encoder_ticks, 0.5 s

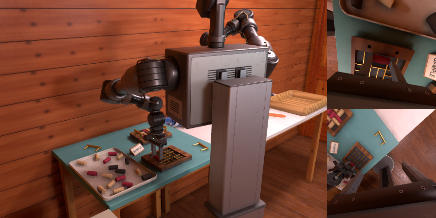R joints 120 26 -113 137 -65 12 -146, 380 -181 352, 0 0 -100, -27 -96 0, 110. L joints 70 13 -111 99 -68 -23 100, 402 100 50, 0 0 -100, 97 25 0, 47. Torso joints 915. Base. Camera -851 641 766, 86 -40 -32, -43 -90 -1
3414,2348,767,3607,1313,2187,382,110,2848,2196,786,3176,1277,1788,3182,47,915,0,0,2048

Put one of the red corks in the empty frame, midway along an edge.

3413,2347,766,3601,1312,2189,376,110,2829,2194,780,3145,1298,1781,3152,37,915,0,0,2048
